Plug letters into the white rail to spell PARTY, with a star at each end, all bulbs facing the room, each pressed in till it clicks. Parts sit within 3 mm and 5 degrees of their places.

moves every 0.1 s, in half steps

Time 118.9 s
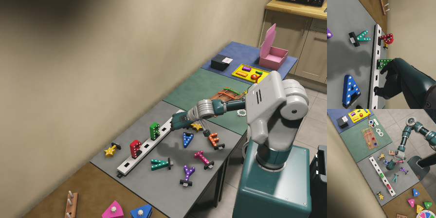C540 R509730490493584554402504480026t515518624i515575626m506543574r490540566l478540559e617675471

R525532490499540504500
R523532492499540504500
R522532493500540504500
R522528493501536503500
R520526493501530503500
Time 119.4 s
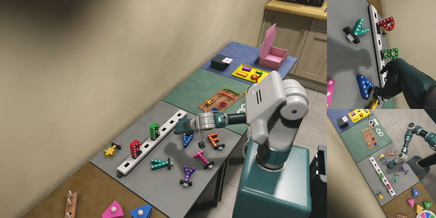C540 R516738489509585553401501515026t515518624i515575626m506543574r490540566l478540559e618691463

R515524495499524502500
R512526496499518502500
R508520497500512500500
R503510497
hold
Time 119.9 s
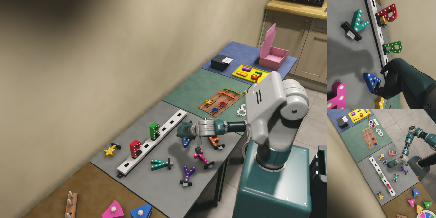C540 R519744488515585551404500529026t515518624i515575626m506543574r490540566l478540559e617699458

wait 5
R500500500
hold
hold
R499500497
hold
hold
